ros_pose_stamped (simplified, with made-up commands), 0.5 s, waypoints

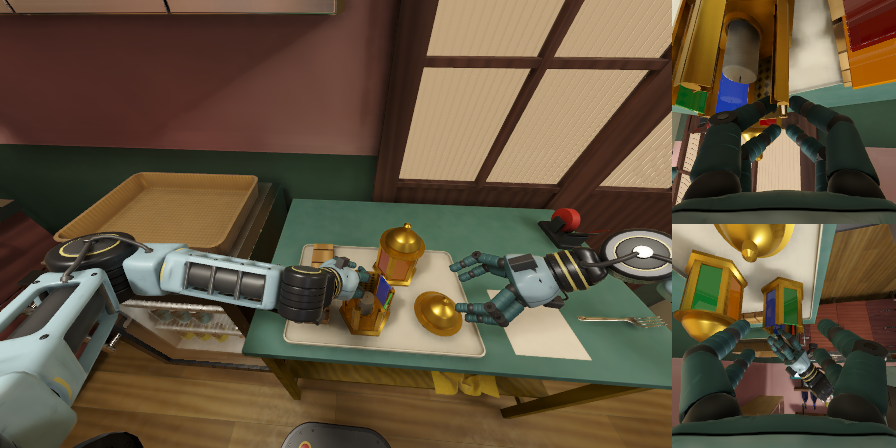R 375 -223 1016, 11 70 -71, -99 16 0, 69, tips 19 -43 131, 19 43 131, -19 43 131, -19 -43 131. L 437 -9 952, 62 -36 -70, 49 87 0, 9, tips 19 12 131, 19 -13 131, -19 -11 131, -19 10 131. Base. Camera 135 5 1410, 72 6 -70, 8 -100 0
right_pose: {position: {x: 0.3750, y: -0.2225, z: 1.0161}, orientation: {x: -0.599, y: 0.703, z: 0.248, w: 0.292}}
right_gripper: {position: 0.0695}
right_thumb: {thumb_x: 0.0188, thumb_y: -0.0427, thumb_z: 0.1307}
right_index: {index_x: 0.0186, index_y: 0.0430, index_z: 0.1312}
right_middle: {middle_x: -0.0186, middle_y: 0.0428, middle_z: 0.1306}
right_ring: {ring_x: -0.0186, ring_y: -0.0427, ring_z: 0.1311}
left_pose: {position: {x: 0.4370, y: -0.0095, z: 0.9519}, orientation: {x: 0.234, y: 0.890, z: -0.100, w: 0.377}}
left_gripper: {position: 0.0091}
left_thumb: {thumb_x: 0.0186, thumb_y: 0.0118, thumb_z: 0.1307}
left_index: {index_x: 0.0186, index_y: -0.0134, index_z: 0.1306}
left_middle: {middle_x: -0.0186, middle_y: -0.0109, middle_z: 0.1309}
left_ring: {ring_x: -0.0186, ring_y: 0.0097, ring_z: 0.1310}
base: {forward: 0.0000, left: 0.0000, turn_left: 0.000}

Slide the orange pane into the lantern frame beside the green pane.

right_pose: {position: {x: 0.3750, y: -0.2224, z: 1.0162}, orientation: {x: -0.599, y: 0.703, z: 0.248, w: 0.292}}
right_gripper: {position: 0.0696}
right_thumb: {thumb_x: 0.0187, thumb_y: -0.0429, thumb_z: 0.1307}
right_index: {index_x: 0.0186, index_y: 0.0435, index_z: 0.1311}
right_middle: {middle_x: -0.0186, middle_y: 0.0433, middle_z: 0.1305}
right_ring: {ring_x: -0.0186, ring_y: -0.0429, ring_z: 0.1308}
left_pose: {position: {x: 0.4369, y: -0.0094, z: 0.9658}, orientation: {x: 0.234, y: 0.891, z: -0.101, w: 0.377}}
left_gripper: {position: 0.0133}
left_thumb: {thumb_x: 0.0186, thumb_y: 0.0153, thumb_z: 0.1308}
left_index: {index_x: 0.0186, index_y: -0.0144, index_z: 0.1306}
left_middle: {middle_x: -0.0186, middle_y: -0.0140, middle_z: 0.1310}
left_ring: {ring_x: -0.0186, ring_y: 0.0148, ring_z: 0.1310}
